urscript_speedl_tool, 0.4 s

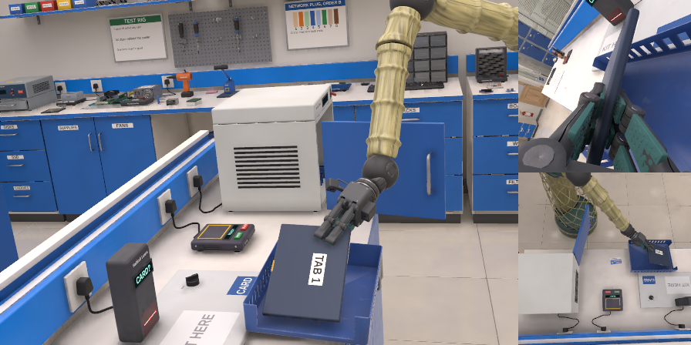R 101 554 1308, -64 41 -65, 6 87 49, 12. Camera 690, -3 28 96, 100 9 0

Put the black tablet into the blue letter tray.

speedl(in_tool([-0.017, 0.082, 0.040, 0.15, -0.02, 0.09]), a=5)
rq_move(137)
